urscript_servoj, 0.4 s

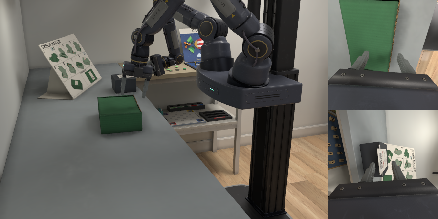R joints 55 53 -30 109 -83 -94 -82, 344 -470 92, 94 26 -21, 22 0 97, 42. L joints -30 50 -9 98 -30 32 -47, 498 17 120, 21 -2 -98, -97 9 -21, 75. Torso joints 572. Base. Camera 776 1383 530, -27 -91 -33, -96 29 -2
servoj([0.9675, 0.9234, -0.5279, 1.8965, -1.4466, -1.6483, -1.4361]) # right
rq_move(157) # right
servoj([-0.5308, 0.8811, -0.1541, 1.7033, -0.5202, 0.5635, -0.8216]) # left
rq_move(81) # left
set_torso([0.572])
set_base([0.000, 0.000, 0.0000])

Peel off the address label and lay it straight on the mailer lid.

servoj([0.9458, 0.9533, -0.4899, 1.8794, -1.3978, -1.6271, -1.4382]) # right
rq_move(171) # right
set_base([0.000, 0.000, -0.0001])
